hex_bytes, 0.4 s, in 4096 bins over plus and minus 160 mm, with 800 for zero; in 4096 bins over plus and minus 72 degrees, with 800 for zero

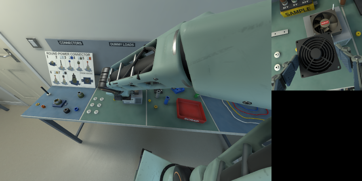R -74 419 374, 2 84 55, 100 0 -4, 92. Camera 590, 0 72 69, 100 0 0

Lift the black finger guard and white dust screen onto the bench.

481743A297F080C80E681
